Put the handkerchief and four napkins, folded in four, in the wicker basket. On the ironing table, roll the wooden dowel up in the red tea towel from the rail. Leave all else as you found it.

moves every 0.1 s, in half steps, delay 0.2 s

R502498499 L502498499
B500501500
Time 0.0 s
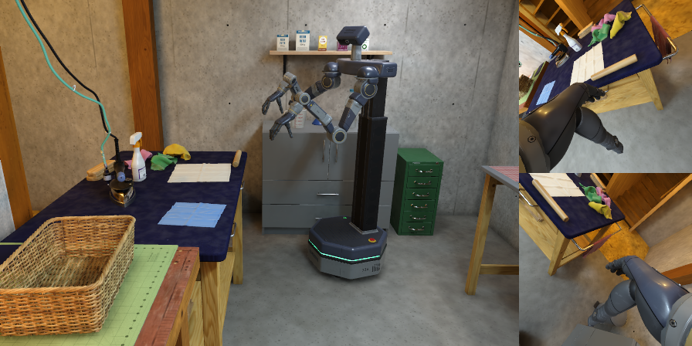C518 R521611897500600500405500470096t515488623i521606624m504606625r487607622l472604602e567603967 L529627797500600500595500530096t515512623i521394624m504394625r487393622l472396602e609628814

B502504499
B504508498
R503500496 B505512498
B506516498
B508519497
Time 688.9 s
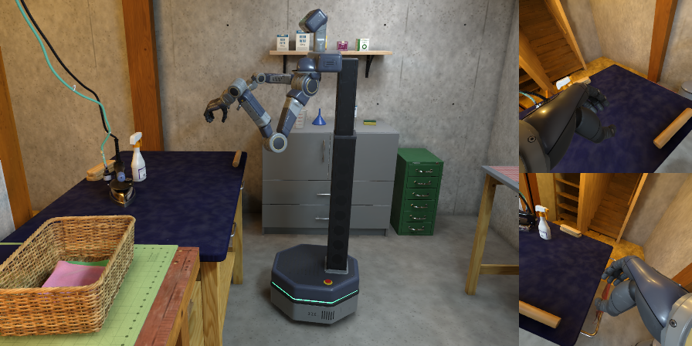C518 R461593846481591462402481502040t515519624i521575626m504574626r487575622l472576609e564560904 L449588731499589545594516470040t515480624i521426626m504426626r487426622l472423609e517610703

B505462500
B504465500
B504468500
B503472500
B503477499
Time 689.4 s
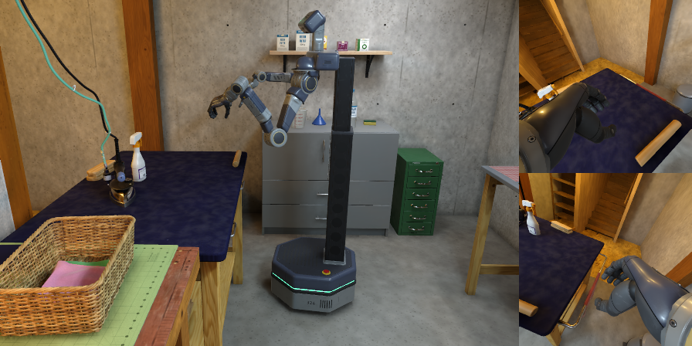C518 R462593871481591462402481502040t515519624i521575626m504574626r487575622l472576609e565560931 L451588756499589545594516470040t515480624i521426626m504426626r487426622l472423609e519610730

B502481499
B502484500
B501488501
B501493500
hold
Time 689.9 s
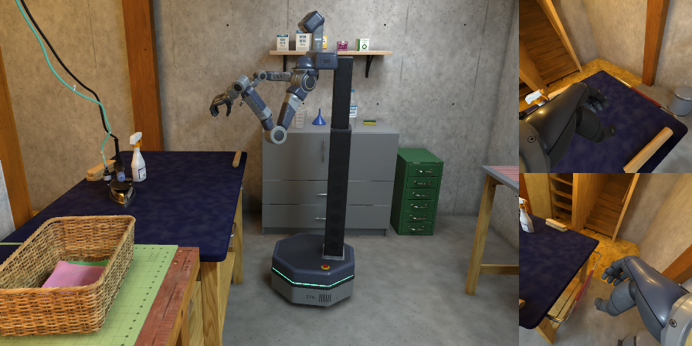C518 R463593882481591462402481503040t515519624i521575626m504574626r487575622l472576609e566560940 L451588767499589545594516470040t515480624i521426626m504426626r487426622l472423609e519610739

hold
hold
Re496520496
Re494558487
Re491584478
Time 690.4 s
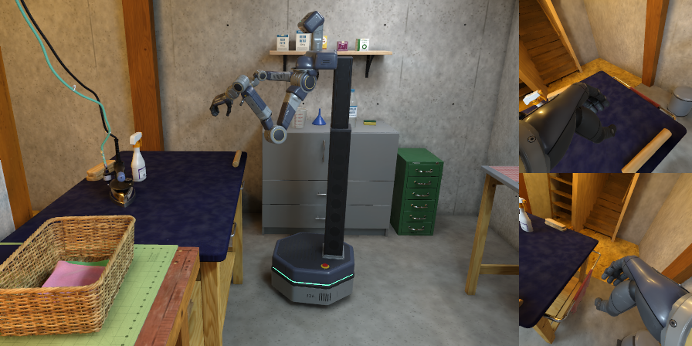C518 R463593883481591463402481502040t515519624i521575626m504574626r487575622l472576609e566562942 L451588768499589545594516470040t515480624i521426626m504426626r487426622l472423609e519610740

Re487590469
Re484586463
Re479582457
Re477576453
Re475568450
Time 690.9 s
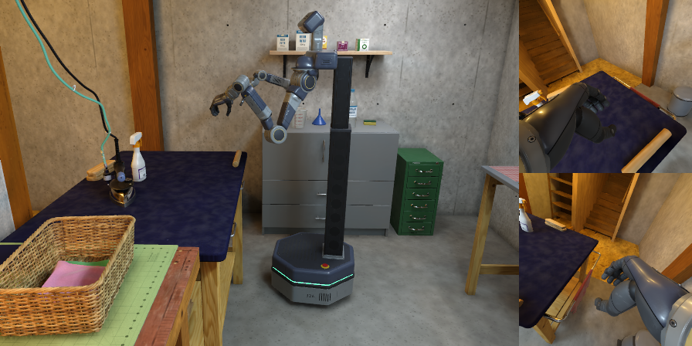C518 R463593884481591462402481503040t514519624i521575626m504574626r487575622l472576609e563585933 L451588768499589545594516470040t515480624i521426626m504426626r487426622l472423609e519610741

R502498499e473562446
Re472556443
Re472550443
Re470544443
Re471538445
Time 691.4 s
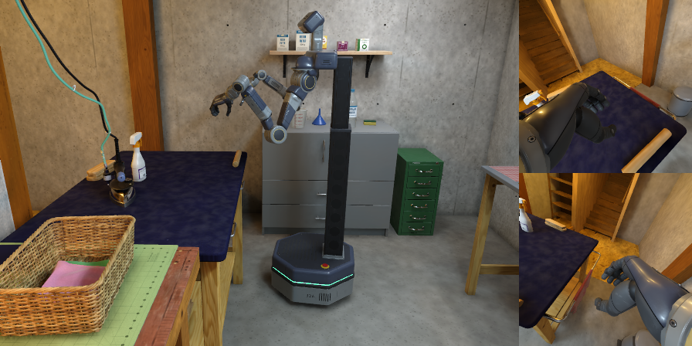C518 R463593884481591462402481503040t515519624i521575626m504574626r487575622l472576609e557600921 L451588768499589545594516470040t515480624i521426626m504426626r487426622l472423609e519610741

Re471530445
Re472526447
Re473520449
Re473516449
Re473514451
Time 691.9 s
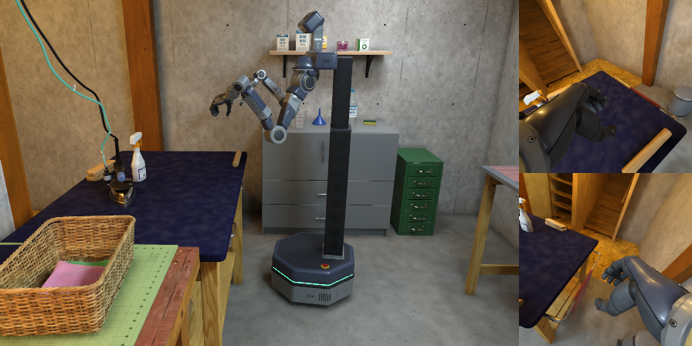C518 R463593883481591462402481503040t514519624i521575626m504574626r487575622l472576609e550610905 L451588768499589545594516470040t515480624i521426626m504426626r487426622l472423609e519610741

Re474510452
Re474508452
Re480504463
hold
hold
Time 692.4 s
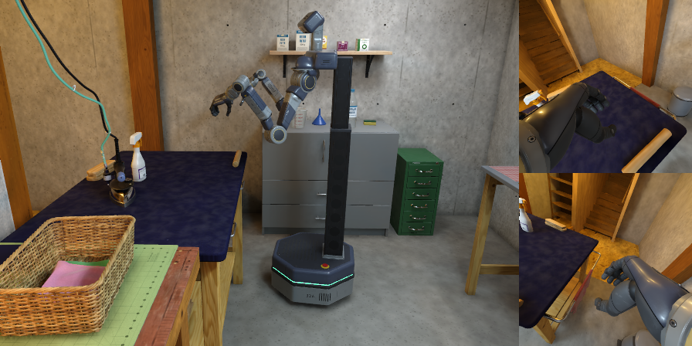C518 R463593883481591462402481502040t514519624i521575626m504574626r487575622l472576609e543614891 L451588768499589545594516470040t515480624i521426626m504426626r487426622l472423609e519610741

R504518504491508504500i500499500r500499500 L503492496507498496500i500501500l500501500
R504536509483516506500t500501500m500499500 L502486490513496496500t500499500
R504542509481520507500 L503484487515496495500
R504540507480520510500i500499500r500499500l500499500 L503484487515496495500i500501500m500501500r500501500l500501500
R505542506479518508500 L501486488515496495500
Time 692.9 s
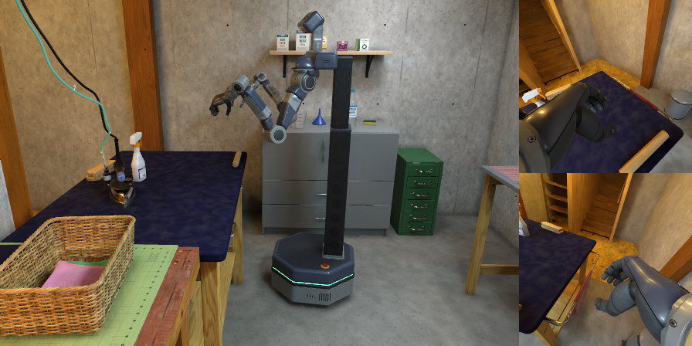C518 R463598884476587457403479512040t515520624i521574626m504574626r487574622l472576609e550618884 L451586767501586551595515473039t515480624i521426626m504426626r487426622l472424609e519610740

R505542506481518507500i500499500m500499500 L501486488517496494500i500501500
R504542507481520507500 L501486488517496494500
R504542507479518508500i500499500r500499500 L501486488515496495500i500501500m500501500l500501500
R504542507479518508500t500501500 L502486490515496495500t500499500
R504542509481520507500t501500500m500499500l500499500 L502486490517496494500t500500501r500501500
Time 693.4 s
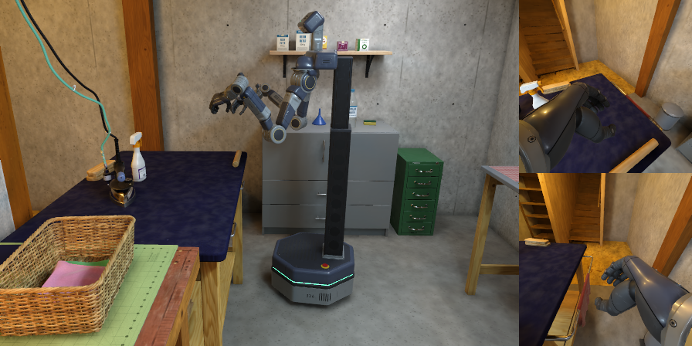C518 R463610886461575447409476534038t515520624i521573626m504573626r488574622l472575609e564623873 L451582764503577564597513479037t515480624i521427626m504427626r487427622l472424609e518609739

R506542508481520507500t501505499i500497499m500498499 L501486488515496495500t500499500
R505542506480518510500t501500500i500499500m500499500r500499500 L501486488515494495500i500501500m500501500l500501500
R504544507480518510500t500504500i500497500m500499500 L502486490515494495500t500498500
R504544507481520507500t500500501i500501500l500499500 L502486490515496495500t500499500r500501500l500501500
R505542506481520507500t500504500i500498500m500499500 L501486488517496494500t500499500
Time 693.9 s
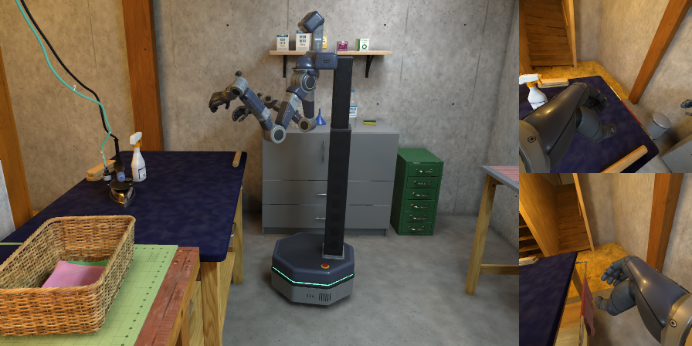C518 R463621888445561442419478554034t515522624i521571625m504571625r488572622l472575609e576623865 L451578761504566575598511485035t515479624i521428626m504428626r487428622l472426609e517609739

R504542504479518508500t499500500i500501500r500499500l500499500 L504486489517496494500t500499500i500501500m500501500l500501500
R503542505479518508500 L504486489515496495500
R504542507481518507500t500499500l500499500 L502486490515496495500r500501500l500501500
R505542506481518507500 L502488490515496495500t500499500
R504542504479520508500r500499500l500499500 L502486490515496495500t500499500i500501500m500501500l500501500
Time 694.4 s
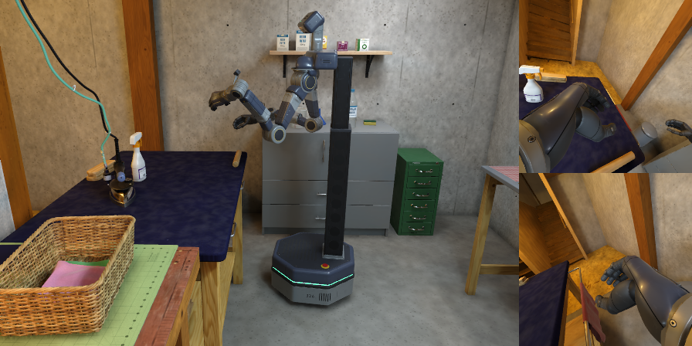C518 R463632889432547443430484570032t515524624i521570625m504570625r488571622l472574609e583623861 L451575759504554584599507490033t515477624i521430626m504429626r487428622l472427609e517609739

R504544504479520508500i500499500m500499500 L502486490514496493500
R503542505481518507500i500499500l500499500 L502486490515496495500t500498500r500501500l500501500
R503542505481518507500t500505499i500498499 L502486490517496494500t500499500
R504540504481518507500t499500500i499500500 L503488492515496495500
R504524504488512504500t500500501i500499500 L503492496510498497500
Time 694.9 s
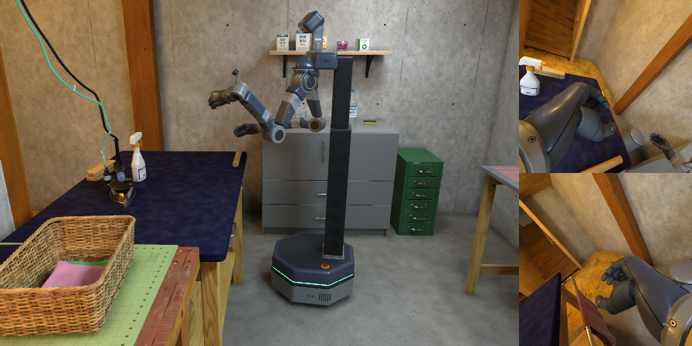C518 R463645891419530450447495584031t515524624i521570625m504570625r488570622l472572609e587622859 L451570755503540592600502495030t515476625i521431625m504431626r487430622l473428609e517608739

R502506504496504502500t500498501i500500501
hold
hold
R503498501
hold
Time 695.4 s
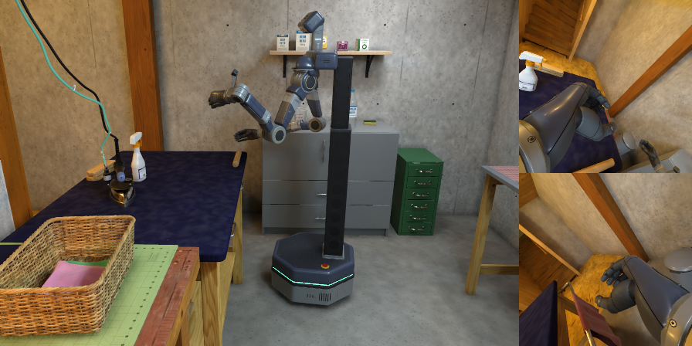C518 R463649892415524454453500588030t515524625i521569626m504569625r488570622l472572609e587622859 L451569755503534594600500497030t515476625i521431625m504431626r487430622l473428609e517609739

hold
L503500505
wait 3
R503500501
R503506501e498508501 L503506501e501508497
R501518502e498520501 L503516501e501518497
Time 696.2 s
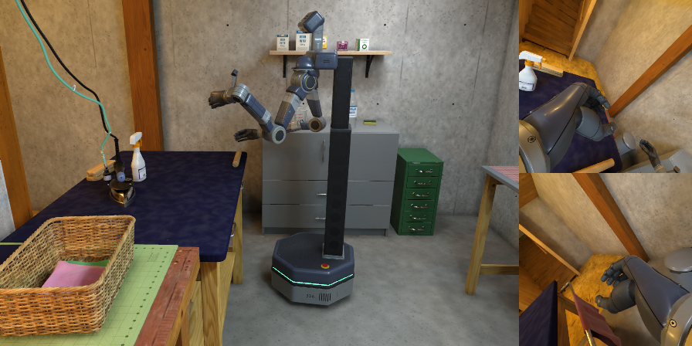C518 R463649892415524454453500588030t515524625i521569626m504569625r488570622l472572609e587622859 L451569755503534594600500497030t515476625i521431625m504431626r487430622l473428609e517609739

R501528502e498530501 L503526501e499528498
R502534499e500536500 L501534502e499536498
R502544499e498540501 L501542502e501542502
R503552501e496542502 L503550501e504544504
R503546501e496540502 L503546501e504542503
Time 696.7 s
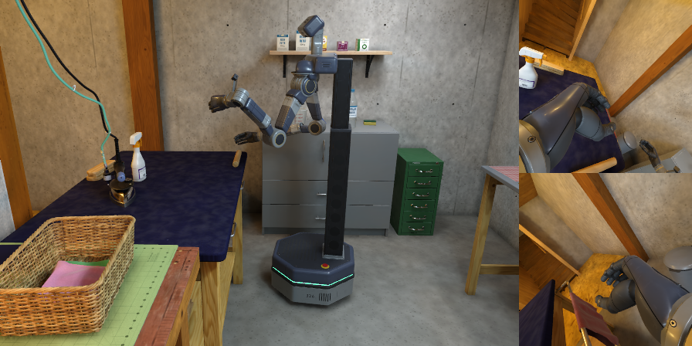C518 R463656891415524454453500588030t515524625i521569626m504569625r488570622l472572609e587630859 L450577755503534594600500497030t515476625i521431625m504431626r487430622l473428609e518617739

R503538501e498540501 L503538501e500540500
R501536502e498540501 L503536501e497540499
R503540501e498542501 L503538501e498540501
R502542499e498540501 L503540501e500540500
R502538499e498540501 L503538501e500538500
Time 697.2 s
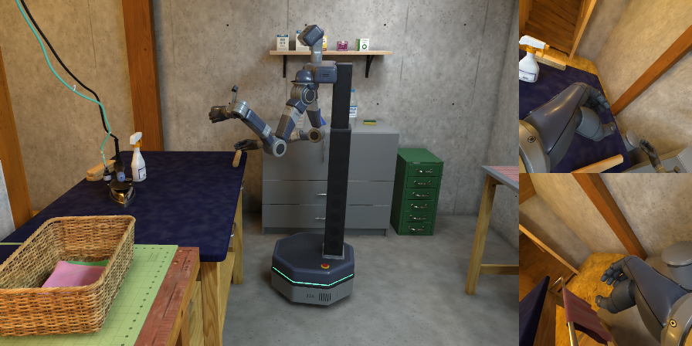C518 R463669892415524454453500588030t515524625i521569626m504569625r488570622l472572609e587641859 L451589755503534594600500497030t515476625i521431625m504431626r487430622l473428609e518629740

R501538502e498540501 L503538501e500538500
R503538501e499540503 L503536501e497538499
R503538501e501540502 L503538501e500540500
R503536501e500540500 L503536501e499538498
R501538502e498540501 L503536501e499538498
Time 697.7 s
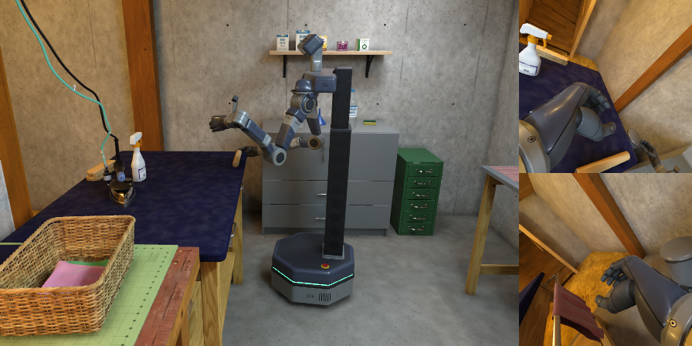C518 R463680892415524454453500588030t515524625i521569626m504569625r488570622l472572609e587652859 L451600755503534594600500497030t515476625i521431625m504431626r487430622l473428609e518640740

R500538500e498540501 L503536501e498538501
R502538499e498540501 L503536501e498540501
R503538501e500540500 L503538501e500540500
R503540501e498540501 L503538501e500540500
R501538502e498540501 L503538501e500540500
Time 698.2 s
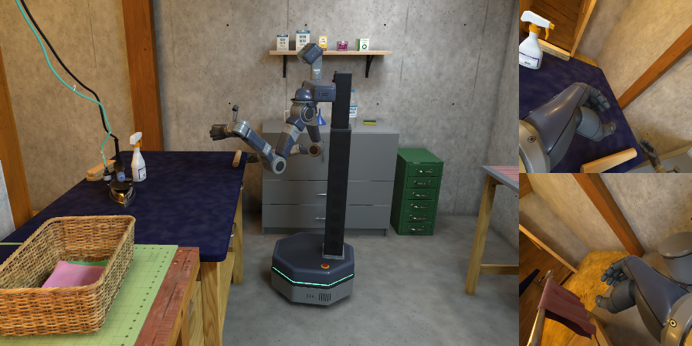C518 R463690892415524454453500588030t515524625i521569626m504569625r488570622l472572609e587661859 L451610755503534594600500497030t515476625i521431625m504431626r487430622l473428609e518649740

R500538500e498540501 L501538502e500540500
R502536499e501540502 L501536502e497538499
R503530501e503540501 L503528501e495536498
R503520501e503532501 L503518501e494526496
R501510502e500516500 L503508501
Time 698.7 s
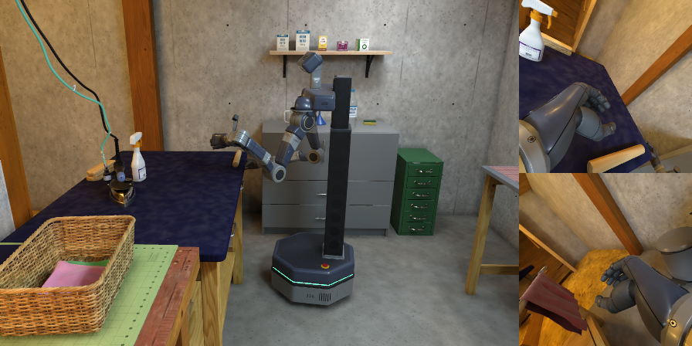C518 R463702891415524454453500588030t515524625i521569626m504569625r488570622l472572609e587675859 L450622755503534594600500497030t515476625i521431625m504431626r487430622l473428609e518662739

hold
hold
R503500501
hold
Rt500501500i500499500m500499500r500499500l500499500
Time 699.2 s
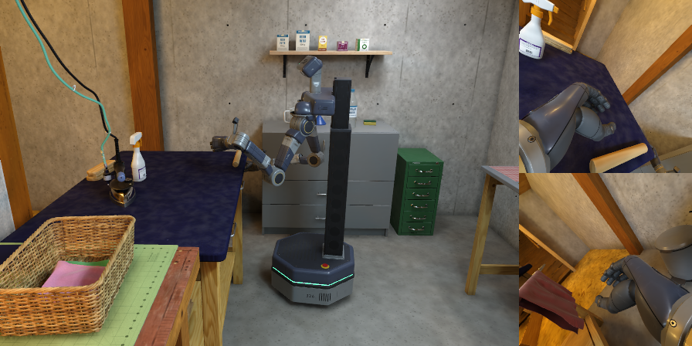C518 R463704892415524454453500588030t515524625i521569626m504569625r488570622l472572609e587677859 L451624755503534594600500497030t515476625i521431625m504431626r487430622l473428609e517664739

R489508501500498500500
R468522498502496499500t500502500i500498500r500499500
R456530497501496497500m500499500r500498500l500498500
R456532493501494497500t500502500i500498500r500499500l500499500
R461530488502494499500m500498500r500498500l500498500
R466526485502494499500t500502500i500498500m500499500
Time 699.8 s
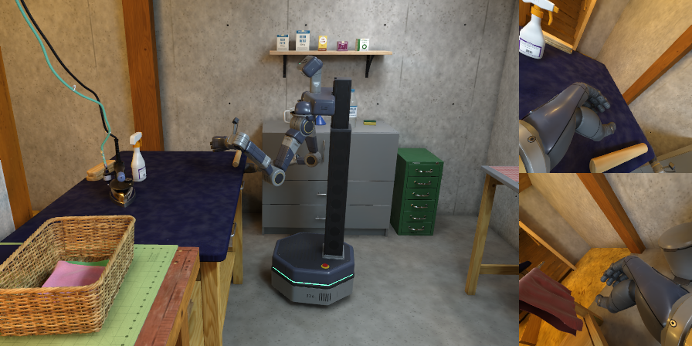C518 R457708891416525452451500587027t515526625i521567626m504568625r488569622l472571609e582678863 L451624755503534594600500497030t515476625i521431625m504431626r487430622l473428609e517664739

R474524484501494497500m500498500r500498500l500498500
R482522482501496497500
R490520476501496497500
R495518471
R498516463500500500500
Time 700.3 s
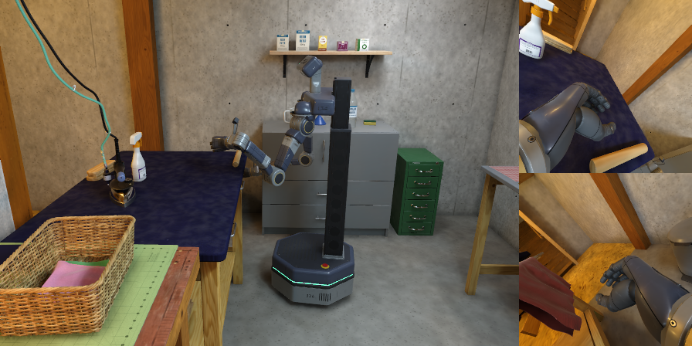C518 R448716886419527448445500584023t515528625i521565626m504566625r488566622l472569609e573679869 L451624755503534594600500497030t515476625i521431625m504431626r487430622l473428609e517664739

R498514456
R498510461
R499508471
R501504479e497500484
R500502482e496500478
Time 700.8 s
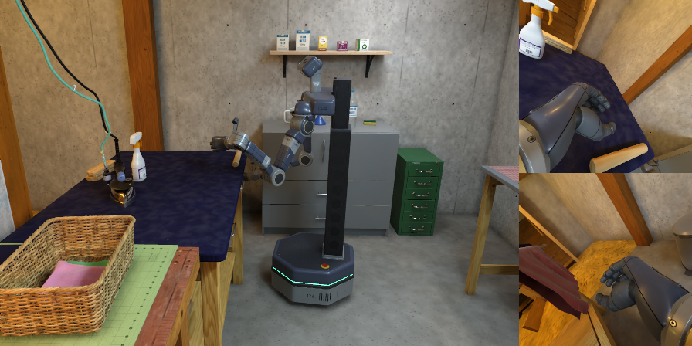C518 R447720876420528447445500584022t515528625i521565626m504566625r488566622l472568609e572679869 L451624755503534594600500497030t515476625i521431625m504431626r487430622l473428609e517664739

R502504477e496498478
R500504478e495498480
R500504478e495500480
R500504473e496498473
R500504464e496496469
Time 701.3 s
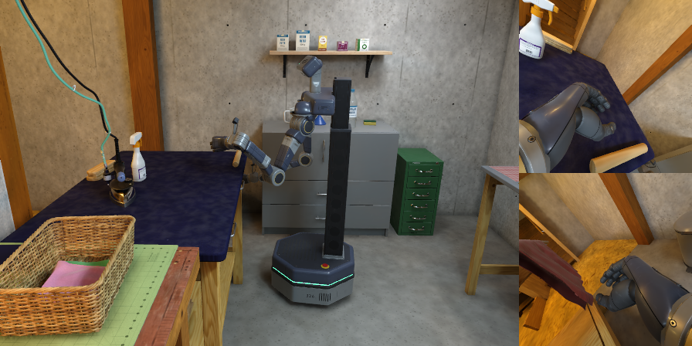C518 R446721870420528447445500584022t515528625i521565626m504566625r488566622l472568609e572679863 L451624755503534594600500497030t515476625i521431625m504431626r487430622l473428609e517664739

R502504459e495496467
R503504465e495496471
R502502481
hold
hold
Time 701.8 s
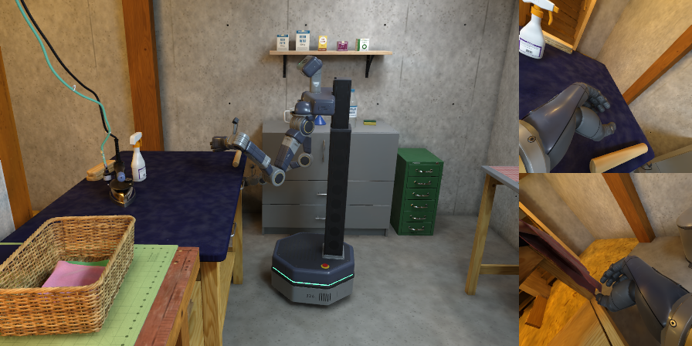C518 R446723861420528447445500584022t515528625i521565626m504566625r488566622l472568609e571678856 L451624755503534594600500497030t515476625i521431625m504431626r487430622l473428609e517664739

hold
hold
R502498504
hold
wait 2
R492508502
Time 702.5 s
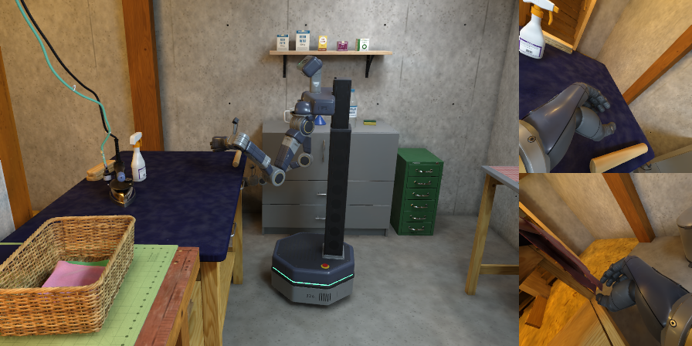C518 R446723861420528447445500584022t515528625i521565626m504566625r488566622l472568609e571678856 L451624755503534594600500497030t515476625i521431625m504431626r487430622l473428609e517664739

R482518500
R479516499e458492474
R481510498e463492476
R482502500
R484496503
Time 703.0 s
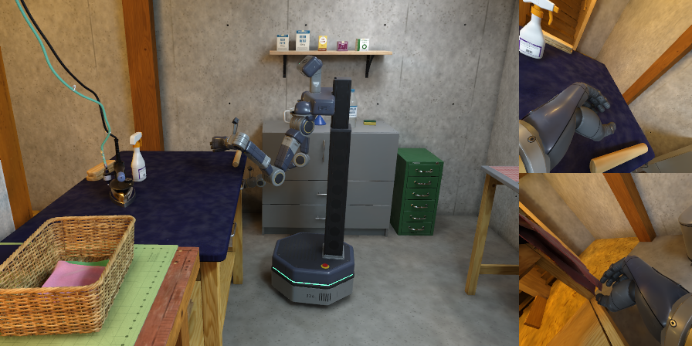C518 R441726861420528447445500584022t515528625i521565626m504566625r488566622l472568609e563676852 L450624755503534594600500497030t515476625i521431625m504431626r487430622l473428609e517664739

R486494503
R486492503
R486492503
R488492504
R488492504
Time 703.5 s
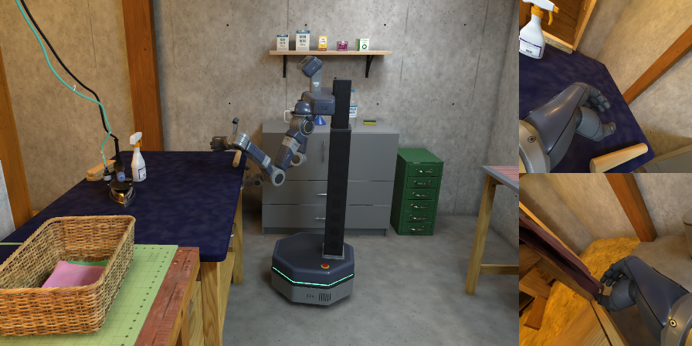C518 R437725861420528447445500584022t515528625i521565626m504566625r488566622l472568609e558675851 L451624755503534594600500497030t515476625i521431625m504431626r487430622l473428609e517664739

R488490504
hold
R499498503
hold
hold
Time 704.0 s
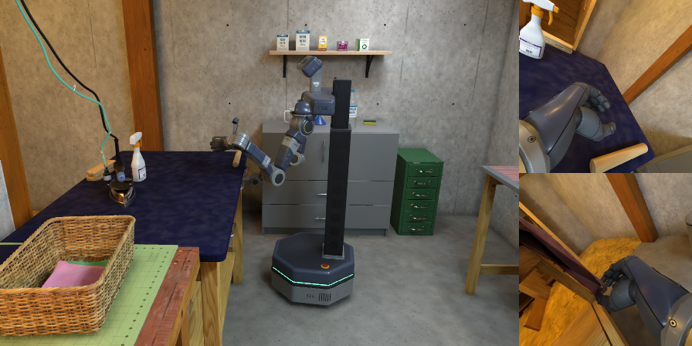C518 R434724862420528447445500584022t515528625i521565626m504566625r488566622l472568609e556675851 L451624755503534594600500497030t515476625i521431625m504431626r487430622l473428609e517664739

R503498501
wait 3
R503498496
R503498492
R504498489
R504496489
